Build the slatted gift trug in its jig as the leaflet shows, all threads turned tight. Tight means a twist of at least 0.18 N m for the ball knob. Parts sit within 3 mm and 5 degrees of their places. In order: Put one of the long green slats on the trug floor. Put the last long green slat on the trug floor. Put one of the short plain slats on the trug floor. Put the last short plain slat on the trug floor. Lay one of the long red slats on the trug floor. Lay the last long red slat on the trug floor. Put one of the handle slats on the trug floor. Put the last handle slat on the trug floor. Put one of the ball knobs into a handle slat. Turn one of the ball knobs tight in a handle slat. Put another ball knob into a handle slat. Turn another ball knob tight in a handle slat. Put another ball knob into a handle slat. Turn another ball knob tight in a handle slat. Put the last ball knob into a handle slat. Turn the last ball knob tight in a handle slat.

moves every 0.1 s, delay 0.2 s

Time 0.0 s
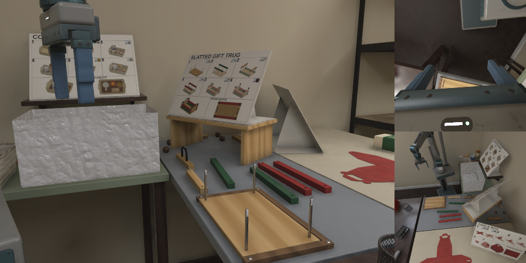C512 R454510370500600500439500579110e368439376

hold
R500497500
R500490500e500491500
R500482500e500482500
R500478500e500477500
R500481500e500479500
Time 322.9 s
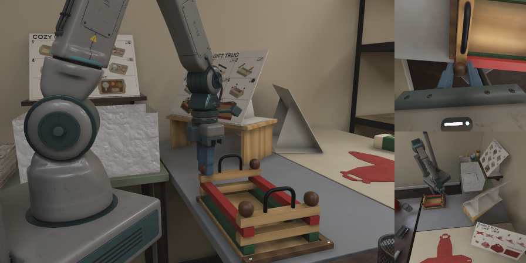C512 R507565440500600500545500411027e474434402

R500500500500560500500
R500500500500561500500
R500500500500561500500
R500500500500561500500
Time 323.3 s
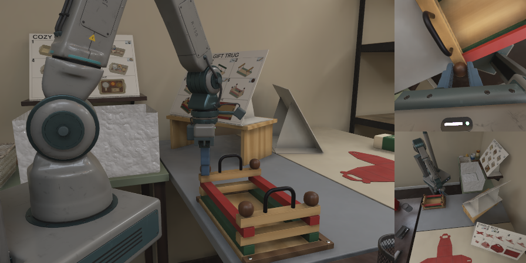C512 R507565440500600500481500402027e472434404

R500500500500560500500
R500500501500560500500
R500500501500561500500
R500500501500561500500
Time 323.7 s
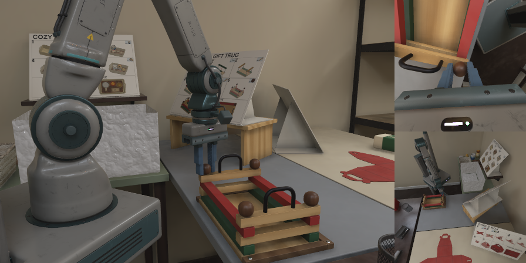C512 R506565440500600500413500451027e469434408

R501500501500561500500
R501500500500561500500
R501500500500561500500
R500500500500560500500
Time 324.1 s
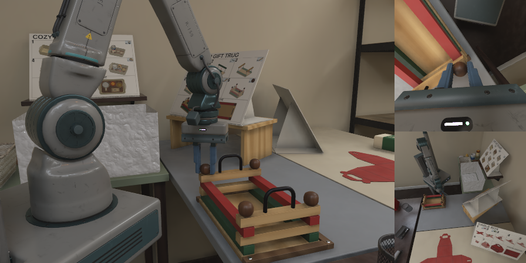C512 R506565440500600500406500535027e467434411

R500500500500560499500
R500500500500561499500
R500500500500561500500
R500500499500561500500
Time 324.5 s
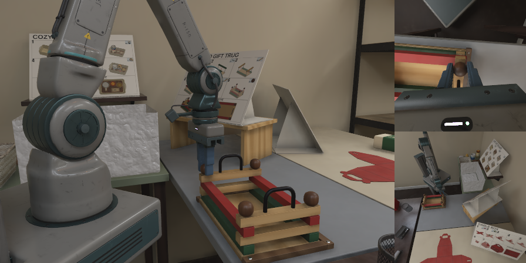C512 R506565440500600500466500594027e464434414

R500500499500561500500
R500500499500561500500
R500500499500560500500
R500500499500560499500
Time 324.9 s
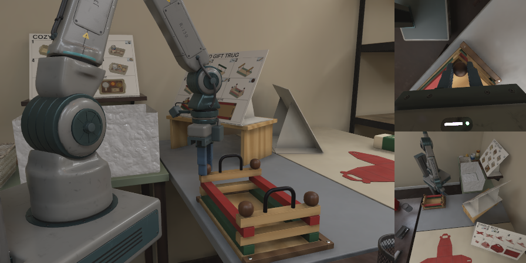C512 R506565440500600500550500586027e462434418

R500500499500561499500
R500500500500561499500
R500500500500561499500
R500499500500547499500
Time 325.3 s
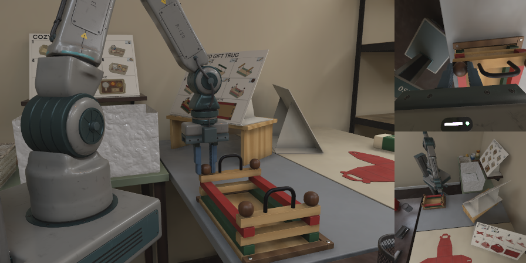C512 R506565440500600500598500517027e458435422

R500499500500524499500
hold
R501499500500501500500
hold
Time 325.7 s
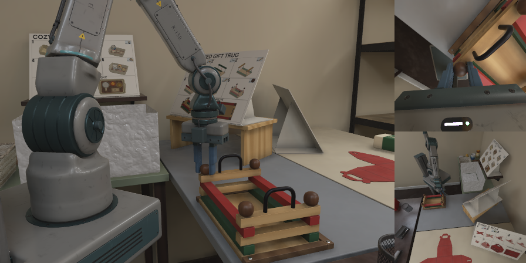C512 R506565440500600500589500455027e455436426

hold
R500499499500500500510
R500500499500500500509
hold
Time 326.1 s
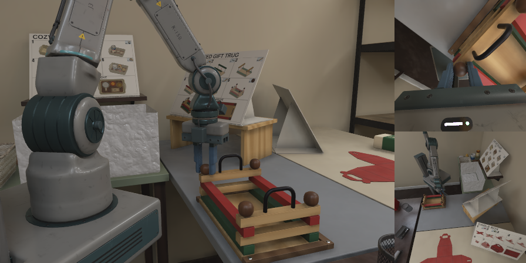C512 R506565441500600500589500454027e455437427

hold
R500500501500497500500
R500500500500480500500
R500500500500460500500
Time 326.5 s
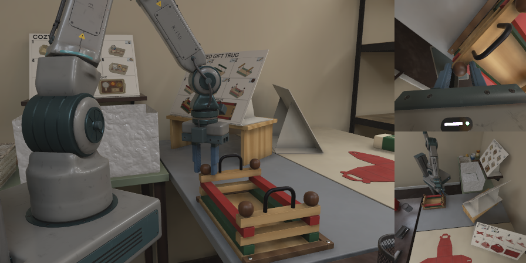C512 R506565440500600500589500454036e455437427

R500500500500448500500
R500500500500445500500
R500500500500445501500
R500500500499446501500
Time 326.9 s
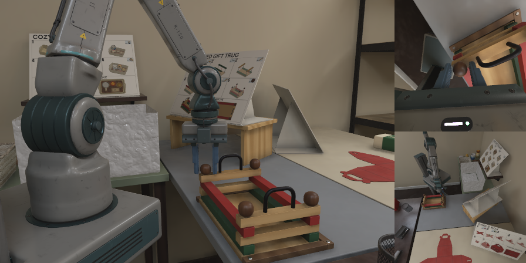C512 R506565440500600500600500499036e458436423

R500500500500446500500
R500500500500445500500
R500499499500445500500
R500499500500445501500
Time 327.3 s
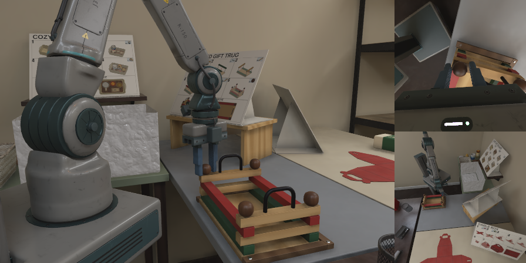C512 R506565441500600500571500570036e461435419

R500500500500446501500
R500500500500446500500
R500500500500445500500
R500500500500445500500
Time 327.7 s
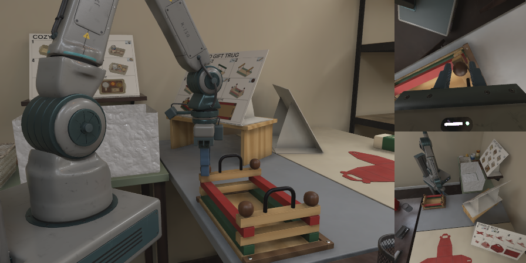C512 R506565440500600500501500600036e464434415

R500500500500445500500
R500500500500448500500
R500500500499465500500
hold
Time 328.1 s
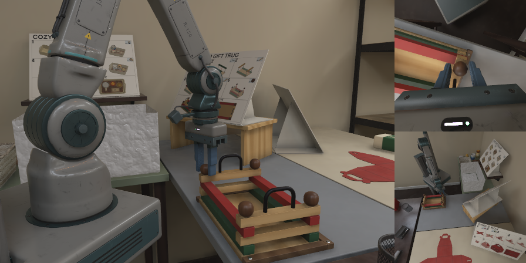C512 R506565440500600500430500571036e466434412

R500500500500498500500
hold
hold
R500500500500500500464
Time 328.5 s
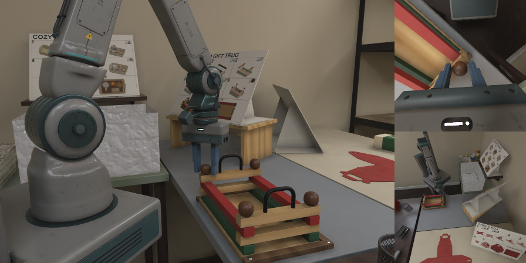C512 R507565440500600500411500546036e467434411

hold
hold
hold
R500500500500503500500
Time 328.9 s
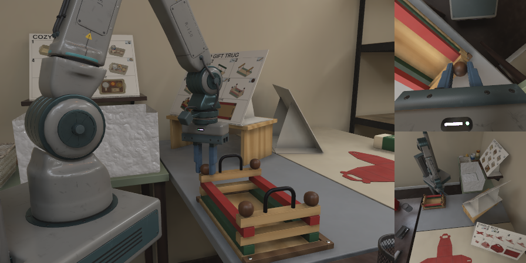C512 R506565440500600500411500546027e467434411

R500500500500522500500
R500500500500544500500
R500500500500557500500
R500500500500560500500
R500500500500560500500
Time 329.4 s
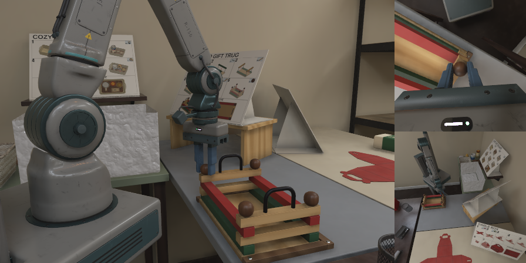C512 R506565440500600500429500571027e466434412

R500500500500560499500
R500500500500561499500
R500500500500561499500
R500500500500560500500
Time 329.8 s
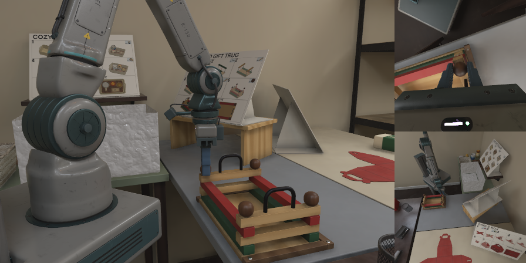C512 R506565440500600500507500600027e463434416

R500500500500560500500
R500500500500561499500
R500500500500561499500
R500500500500560499500
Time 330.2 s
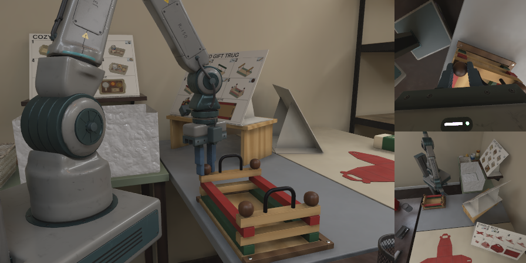C512 R506565440500600500581500559027e460435420

R500500500501558499500
R500499500500539499500
R500499499500517500500
R500500500500503500500
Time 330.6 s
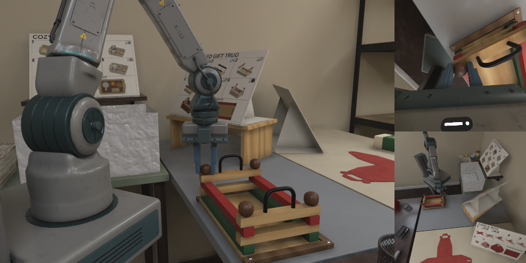C512 R506565440500600500598500478027e457436425

hold
R500500500500502500500
R500500500500519500500
R500500500500538499500
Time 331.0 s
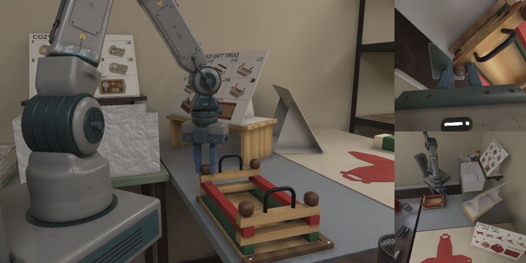C512 R506565440500600500593500463026e456436426

R500500500500533499500
hold
R500500500500504500500
hold
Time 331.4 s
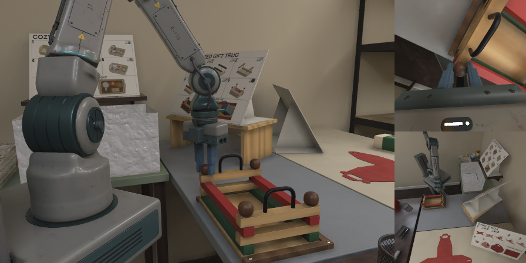C512 R506565440500600500574500433026e454437428

R500500500500501500510
hold
hold
hold
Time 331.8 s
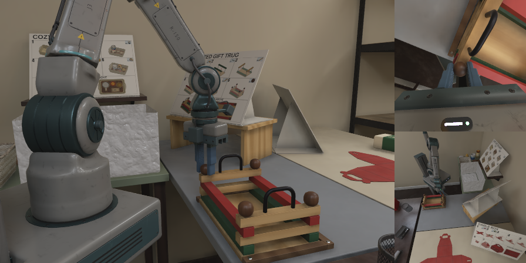C512 R506565440500600500573500431036e454437429

R500498500
R500486500
R500471500
R500458500
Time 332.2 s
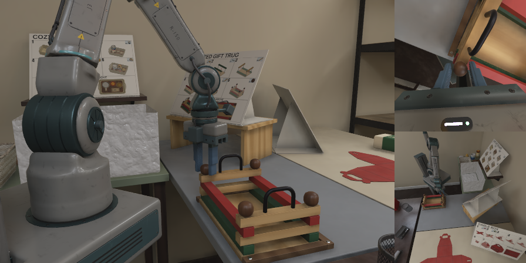C512 R506565440500600500572500431036e454437429

R500454500
R500467500e489491471
Re489499498
Re487504518
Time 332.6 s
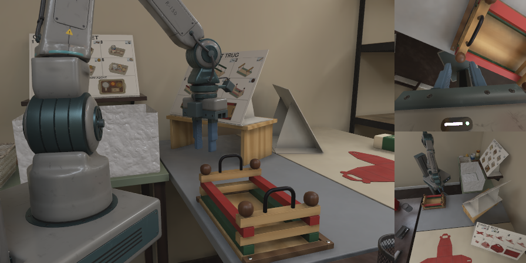C512 R506548440500600500572500431036e447432414

R500500501e485507524
Re483508527
Re482510529
Re482512530
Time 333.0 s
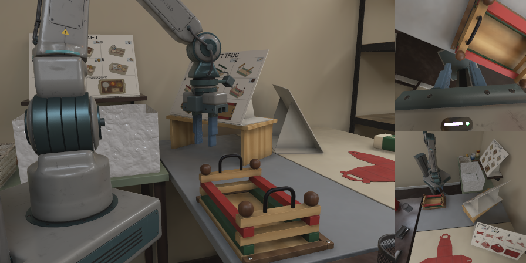C512 R506547440500600500572500431036e442432418

Re482515532
R500498500500500500540e482516531
R500482500500500500540e480509515
R500464500500500500540
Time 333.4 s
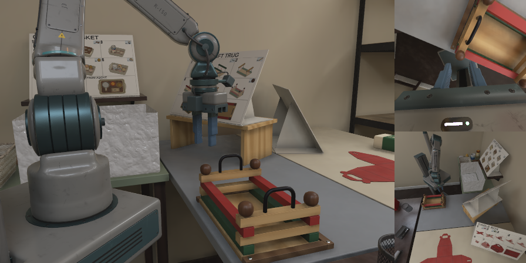C512 R506547440500600500572500431041e435437430

R500459499500500500534
R500466499
R500480501
R500492500
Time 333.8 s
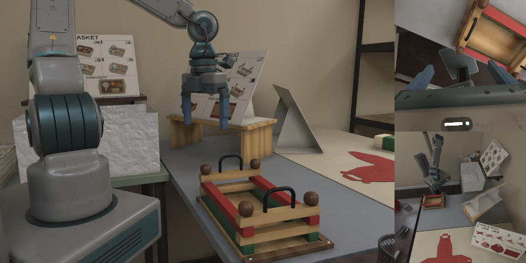C512 R506534440500600500572500431110e427439432

hold
hold
hold
hold
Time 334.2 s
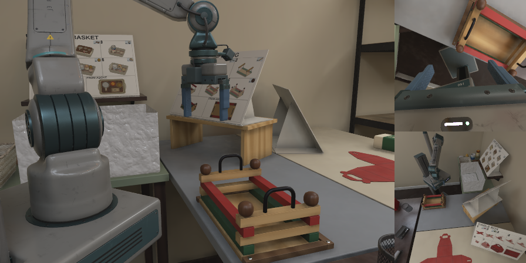C512 R506530440500600500572500431110e425439431

hold
hold
hold
hold
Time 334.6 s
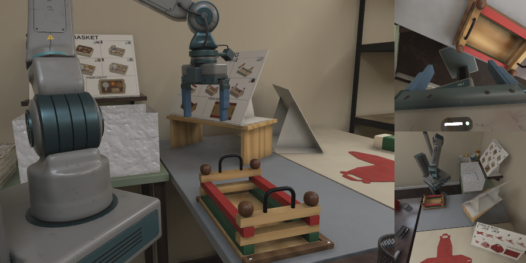C512 R506530440500600500572500431110e425439431

hold
hold
hold
hold
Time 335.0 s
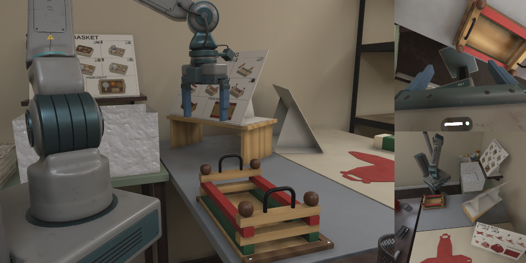C512 R506530440500600500572500431110e425439431

done
